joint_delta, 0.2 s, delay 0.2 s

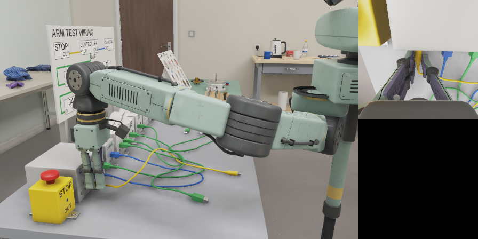R joints -62 105 84 84 -104 -98 -25, 758 174 52, -1 0 -100, 2 -100 0, 12. Torso joints 578. Base. Camera 461 804 398, 15 -95 -28, -99 -15 0

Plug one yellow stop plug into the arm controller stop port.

R521497505469508497512488
